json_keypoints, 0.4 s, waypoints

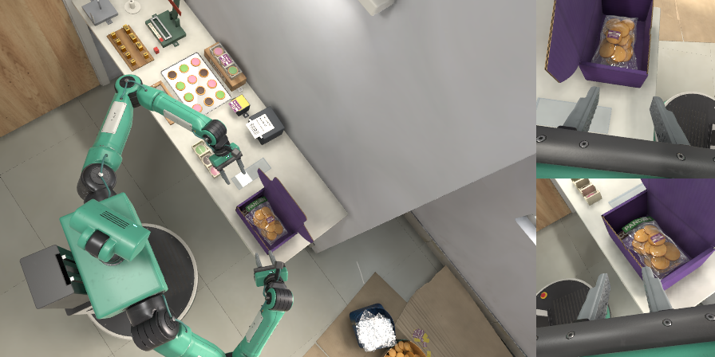R 497 -190 189, 19 74 -65, 97 -25 -1, 40. L 530 130 182, 14 -68 -72, -98 -18 -3, 63. Base. Camera 222 -253 1762, 25 19 -95, 89 -43 15
{"right": {"points": [474.9, -278.9, 266.3, 468.5, -182.7, 188.8, 526.1, -197.8, 188.3]}, "left": {"points": [513.1, 211.1, 268.7, 489.7, 122.7, 180.8, 570.9, 137.5, 183.0]}, "base": [0.0, 0.0, 0.000]}

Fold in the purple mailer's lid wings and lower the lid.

{"right": {"points": [474.7, -278.4, 266.4, 468.3, -182.3, 189.0, 525.9, -197.3, 188.5]}, "left": {"points": [560.7, 284.4, 273.4, 534.4, 190.6, 192.0, 615.8, 204.1, 192.0]}, "base": [-0.1, -0.1, 0.000]}
